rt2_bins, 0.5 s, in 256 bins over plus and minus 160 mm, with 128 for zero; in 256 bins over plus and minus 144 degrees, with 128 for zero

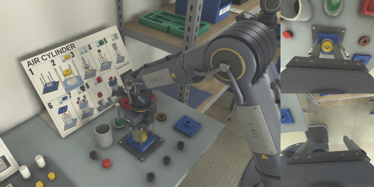R 329 -235 206, 0 0 -100, 0 -100 0, 110. L 501 194 47, 0 0 -100, 0 -100 0, 41. Base. Camera 141 588 650, 53 -58 -62, -74 -67 -1

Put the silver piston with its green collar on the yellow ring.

0 128 128 128 128 128 128 0 128 127 139 128 128 128 131 128 128 128
